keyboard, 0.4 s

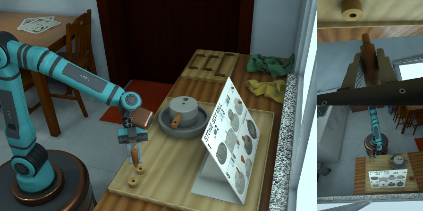R -144 865 939, 8 58 -81, 99 0 10, 23. Camera 1759, -4 56 83, 100 7 0

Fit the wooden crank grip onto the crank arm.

> d48 r33 w69 q7 x23
